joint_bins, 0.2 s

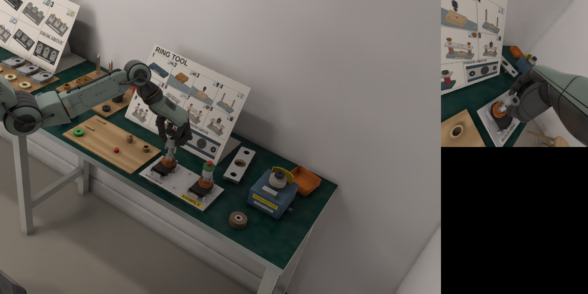R joints -2 30 81 -21 -79 32, 765 -32 915, 1 -1 -100, 85 -53 2, 23, tips 19 35 148, 31 77 150, 8 78 149, -13 52 67. Torso joints 672. Camera 172 -1151 1863, 46 65 -60, 87 -45 18

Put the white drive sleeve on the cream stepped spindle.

128 127 126 128 131 129 19 128 128 128 128 128 128 128 128 128 128 128 128 128
